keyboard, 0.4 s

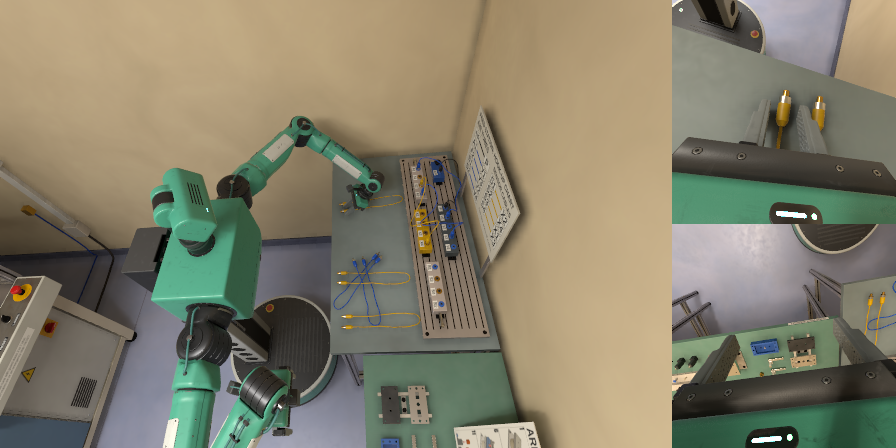R -229 925 97, 0 100 0, 0 0 100, 110. L -105 1279 926, -64 76 -7, -13 -1 99, 32. Base. Camera 1298, -10 83 55, 99 12 0

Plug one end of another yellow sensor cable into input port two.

L> x32
